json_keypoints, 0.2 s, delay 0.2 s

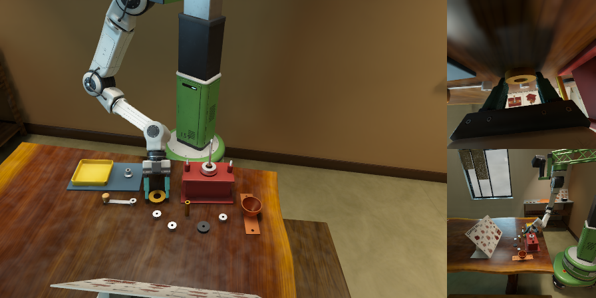R 584 274 21, 55 44 -71, -63 78 0, 58. Base. Camera 1127 753 800, -72 -33 -61, -49 87 11
{"arm": {"points": [518.0, 220.9, 105.3, 608.9, 243.4, 20.6, 559.7, 304.6, 20.5]}, "base": [0.0, 0.0, 0.000]}

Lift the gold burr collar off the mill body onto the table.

{"arm": {"points": [518.3, 221.3, 105.2, 614.1, 237.7, 20.4, 554.9, 311.2, 20.3]}}
